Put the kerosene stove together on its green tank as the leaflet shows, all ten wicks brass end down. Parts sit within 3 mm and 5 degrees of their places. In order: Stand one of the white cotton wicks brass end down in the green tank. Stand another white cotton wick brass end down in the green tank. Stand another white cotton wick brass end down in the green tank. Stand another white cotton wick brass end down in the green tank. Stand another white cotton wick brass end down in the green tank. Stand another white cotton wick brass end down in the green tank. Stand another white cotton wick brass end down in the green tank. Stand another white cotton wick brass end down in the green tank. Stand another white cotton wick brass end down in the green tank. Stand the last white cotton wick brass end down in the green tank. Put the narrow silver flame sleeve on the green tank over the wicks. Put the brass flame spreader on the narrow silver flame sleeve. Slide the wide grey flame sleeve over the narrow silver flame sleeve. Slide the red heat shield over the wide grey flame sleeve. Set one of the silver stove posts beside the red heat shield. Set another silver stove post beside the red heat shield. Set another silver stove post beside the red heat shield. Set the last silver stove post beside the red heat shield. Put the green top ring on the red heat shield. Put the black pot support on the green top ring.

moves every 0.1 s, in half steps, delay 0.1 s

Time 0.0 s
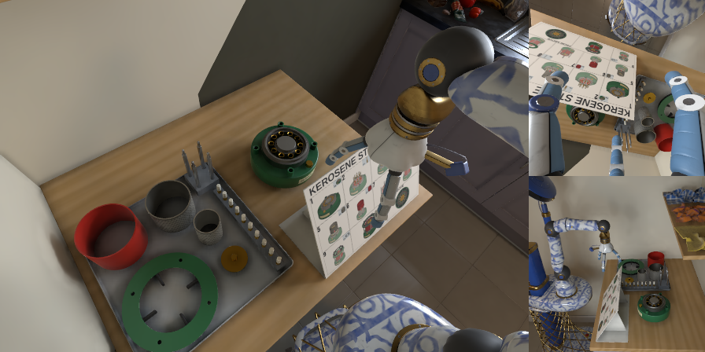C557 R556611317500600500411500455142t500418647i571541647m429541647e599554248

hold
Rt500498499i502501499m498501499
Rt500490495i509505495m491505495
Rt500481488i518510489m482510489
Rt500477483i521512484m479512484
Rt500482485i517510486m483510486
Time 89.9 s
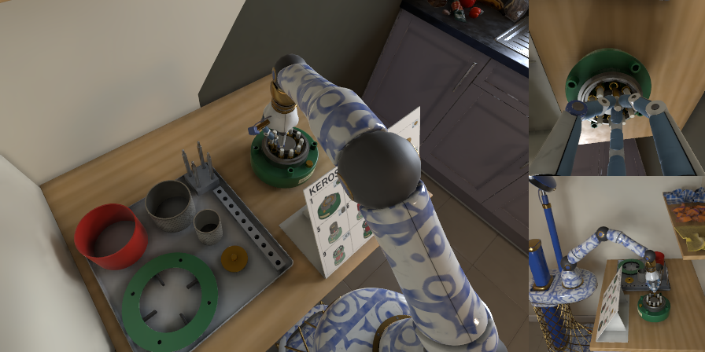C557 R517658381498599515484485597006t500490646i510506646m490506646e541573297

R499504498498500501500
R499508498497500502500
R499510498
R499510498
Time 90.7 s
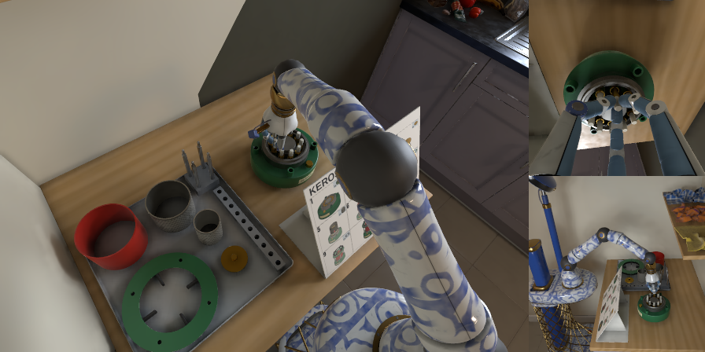C557 R517662381497599514484486598006t500490646i510506646m490506645e540574298

R500512500
R500512500
R500510500
R500510500
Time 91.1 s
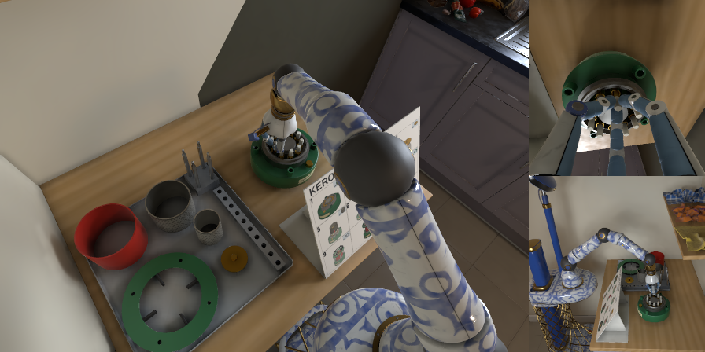C557 R517664380497599514484486598006t500490646i510506646m490506645e540575299

R500512500
R500512500
R500510500
R500506500
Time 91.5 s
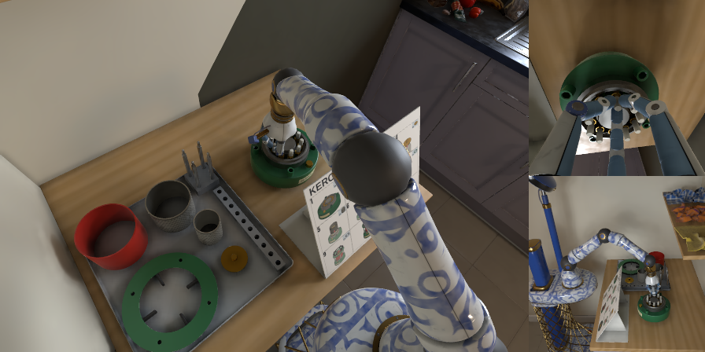C557 R517667381497599514484486598006t500490646i510506646m490506645e540576299

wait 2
Ri489493493m511495494
Rt500504498i495497497m505498498
Rt500499500i500500501m500500501
R500498500i501500500m499500500
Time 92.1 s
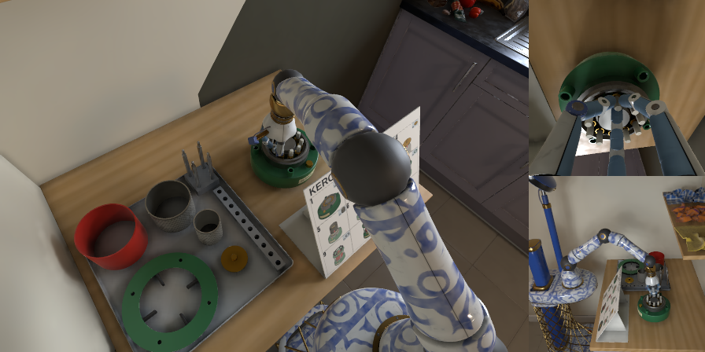C557 R517667381497599514484486598007t500490646i511506646m489506646e540576299

R500494500t500498500i501501500m499501500
R500480500t500498500i501501499m498501499
R500464500t500501499i499500499m501500499
R500452497499496498500t500495500i504502500m496503500
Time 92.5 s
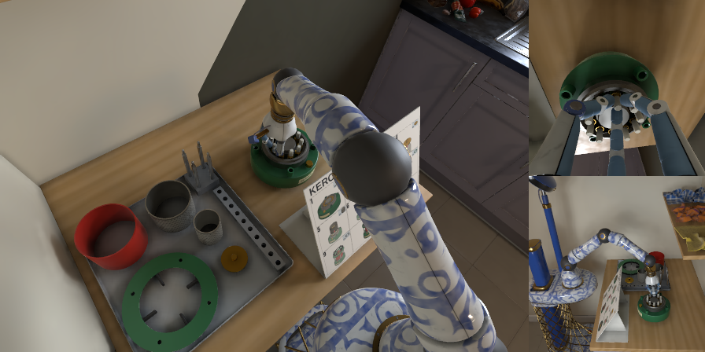C557 R517664381496599514484486598012t500487646i512507646m488507646e540574298

R495446494499492498500t500488500i510505500m490506500
R483438478498484497500t500482501i514508501m485508501
R468436459498478497500t500481501i517510501m483510501
R454452442496472495500t500481501i517510501m483510501
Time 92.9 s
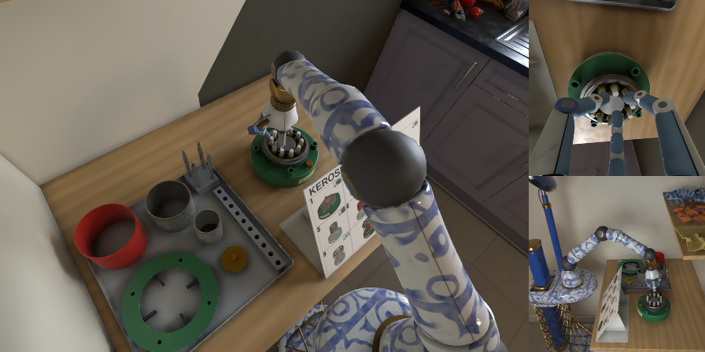C557 R515652377497599513475487596036t500473646i522513646m477513646e542569294

R447474432496468495500t500482500i517510500m483510500e487478457
R446492431496468495500t500487500i512507500
R448502431495466497500
R452508436495466497500t500497500
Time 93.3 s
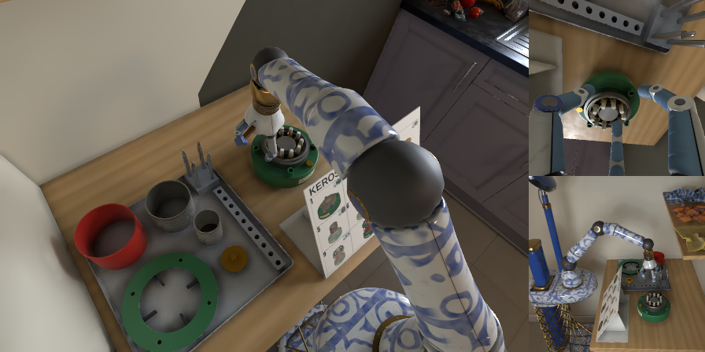C557 R504647362497599510453490588077t500453647i540523647m460524647e539565285

R450512437495466497500
R450514437495468497500
R452516439495468497500
R450518437495466497500
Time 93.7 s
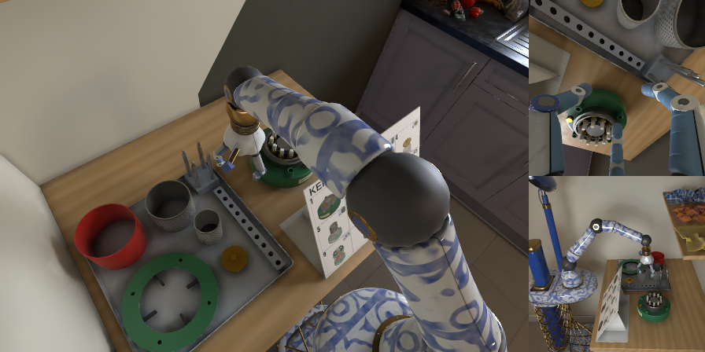C557 R493650348498600506432495573081t500451647i542524647m458524647e537564280

R449518436496466498500
R447522430496468498500
R445528427496468498500
R446534431494472499500
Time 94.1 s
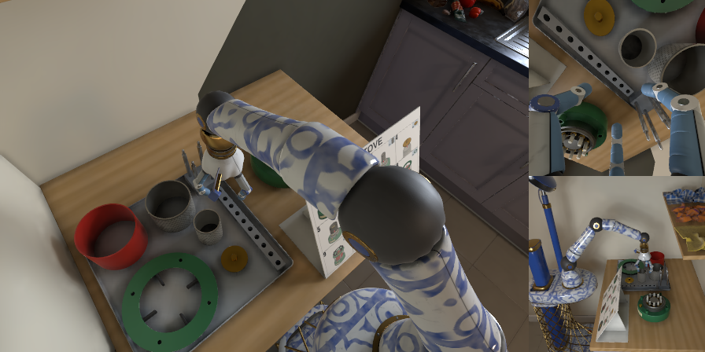C557 R481655332500600503414498551081t500451647i542524647m458525647e534564276

R453538440494478499500
R470540462497486500500
R488536484500492500500e482512494
R496520495
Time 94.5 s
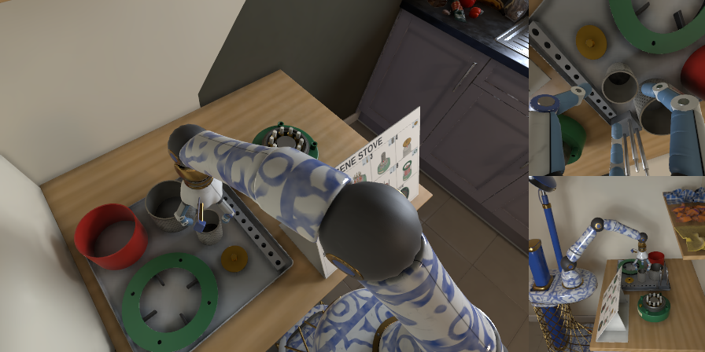C557 R474663323500600500409500541081t500451647i542524647m458525647e529567274

hold
hold
hold
hold
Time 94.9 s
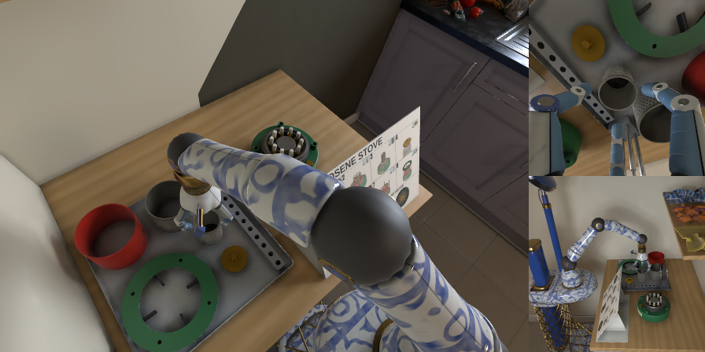C557 R474664322500600501409500541081t500451647i542524647m458525647e529568274

R500516497498500501500
R501532494t500503500i498499500m502498500
R499538496t500505500i496498500m504497500
R499532498t500505500
